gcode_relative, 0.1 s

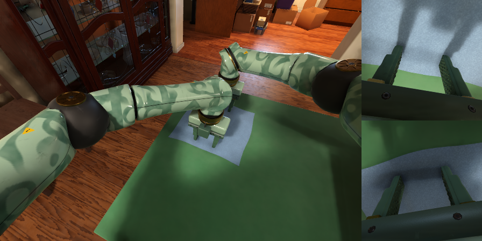R 665 -221 14, 4 -3 -100, -53 -85 0, 56. L 508 -122 14, 4 -1 -100, -54 -84 -1, 55. Base. Head -6 49. Camera 186 -7 489, 66 -6 -75, -10 -100 0

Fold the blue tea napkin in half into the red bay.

T2 G91 G1 X0.0 Y0.0 Z0.0 A0.0 B0.0 C0.0 S55.6
